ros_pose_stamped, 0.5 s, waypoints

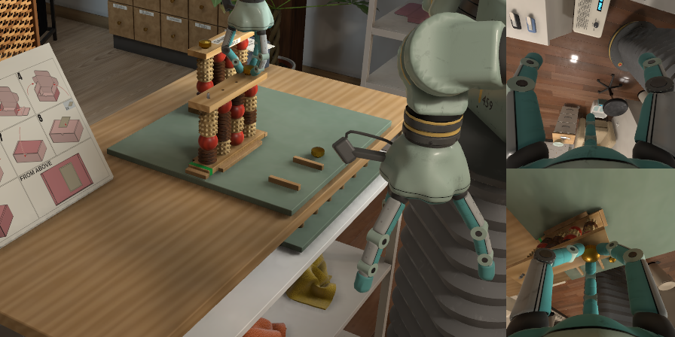R 405 -528 191, 0 1 -100, -99 10 0, 21, tips 0 -19 145, 16 9 145, -16 9 145. L 390 357 310, 0 0 -100, 0 -100 0, 142, tips 0 82 147, 71 -41 147, -71 -41 147. Base. Camera 731 1064 826, -19 -86 -48, -98 19 3
right_pose: {position: {x: 0.4045, y: -0.5282, z: 0.1914}, orientation: {x: -0.669, y: 0.743, z: 0.003, w: 0.004}}
right_gripper: {position: 0.0212}
right_thumb: {thumb_x: 0.0000, thumb_y: -0.0188, thumb_z: 0.1454}
right_index: {index_x: 0.0162, index_y: 0.0088, index_z: 0.1454}
right_middle: {middle_x: -0.0160, middle_y: 0.0094, middle_z: 0.1454}
left_pose: {position: {x: 0.3899, y: 0.3568, z: 0.3099}, orientation: {x: -1.000, y: 0.000, z: 0.001, w: 0.000}}
left_gripper: {position: 0.1421}
left_thumb: {thumb_x: 0.0000, thumb_y: 0.0820, thumb_z: 0.1466}
left_index: {index_x: 0.0711, index_y: -0.0410, index_z: 0.1465}
left_middle: {middle_x: -0.0711, middle_y: -0.0410, middle_z: 0.1465}
base: {forward: 0.0000, left: 0.0000, turn_left: 0.000}

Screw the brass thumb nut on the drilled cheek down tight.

right_pose: {position: {x: 0.4049, y: -0.5282, z: 0.1916}, orientation: {x: -0.083, y: 0.997, z: 0.001, w: 0.001}}
right_gripper: {position: 0.0066}
right_thumb: {thumb_x: 0.0000, thumb_y: -0.0038, thumb_z: 0.1383}
right_index: {index_x: -0.0047, index_y: -0.0021, index_z: 0.1334}
right_middle: {middle_x: 0.0032, middle_y: -0.0024, middle_z: 0.1334}
left_pose: {position: {x: 0.3899, y: 0.3569, z: 0.3098}, orientation: {x: -1.000, y: 0.000, z: 0.001, w: 0.000}}
base: {forward: 0.0002, left: -0.0001, turn_left: 0.000}
